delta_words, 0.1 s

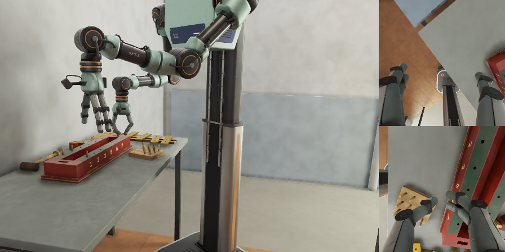R -322 319 1378, 0 100 -7, -100 -1 -7, 14, tips 0 -16 146, 12 15 147, -12 15 146. L -276 167 831, 0 100 0, -64 0 77, 126, tips 0 75 145, 12 -74 147, -12 -74 147. Base. Camera 1222, 0 20 98, 100 -2 0

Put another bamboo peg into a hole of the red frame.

R right 47 down 3 away 22 tipaway 1 ccw 3 tipleft 2 open 1t500499500i500500500m500500500 L right 0 B500500500
